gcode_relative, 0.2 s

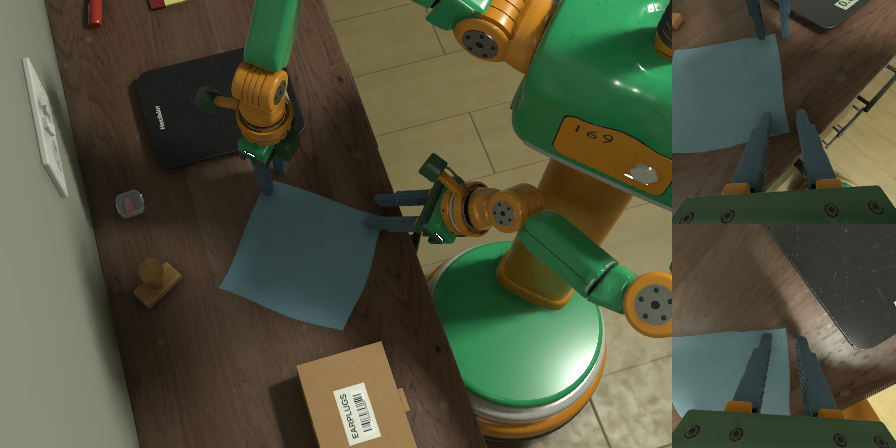R 219 -401 20, 1 2 -100, -100 0 -1, 27. L 198 -245 23, 6 -74 -67, -100 -8 0, 27. Camera 720 -45 1192, -37 -19 -91, -47 88 1

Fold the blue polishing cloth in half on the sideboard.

T1 G91 G1 X0.1 Y2.3 Z-6.9
T2 G91 G1 X0.6 Y-2.6 Z-8.0
